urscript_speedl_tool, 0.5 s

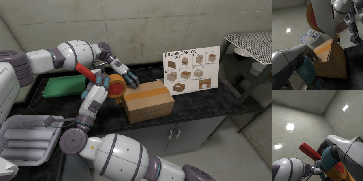R -176 369 427, -22 8 97, 78 -58 22, 16, tips 17 41 153, 28 77 154, 5 77 154. L -46 568 613, 40 91 -8, -68 36 64, 91, tips 21 -2 153, 30 -113 154, 5 -113 154. Base. Head 20 46. Camera 701, 0 72 70, 100 0 0

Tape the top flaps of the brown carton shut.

speedl(in_tool([0.035, 0.125, -0.041, 0.04, 0.01, 0.54]), a=5) # right
rq_move(254) # right
set_thumb([0.003, -0.001, -0.001]) # right
set_index([0.000, 0.000, 0.000]) # right
set_middle([0.000, 0.000, 0.000]) # right
speedl(in_tool([0.000, 0.000, 0.000, 0.00, 0.00, 0.00]), a=5) # left
rq_move(93) # left
set_thumb([0.000, 0.000, 0.000]) # left
set_index([0.002, 0.000, 0.002]) # left
set_middle([0.000, 0.000, 0.000]) # left
set_base([0.000, 0.000, 0.000])
set_head([0.00, 0.00])
